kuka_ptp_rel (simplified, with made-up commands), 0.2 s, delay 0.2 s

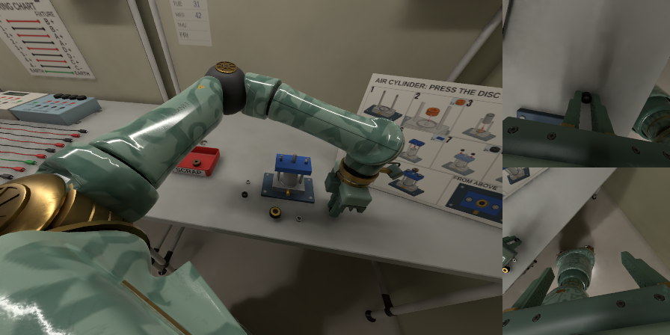R joints 146 45 -102 100 -104 129 -171, 464 -227 263, 0 0 -100, 0 -100 0, 110. L joints 113 20 -104 97 126 -94 45, 506 55 14, 0 0 -100, -85 -52 0, 16. Torso joints 218. Base. Head 42 44. Camera 182 55 396, 54 48 -69, 67 -75 0

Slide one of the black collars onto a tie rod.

L: PTP_REL {A1 3.04, A2 1.72, A3 0.72, A4 0.86, A5 3.75, A6 -2.26, A7 -0.26}
L: GRIP(0.0)
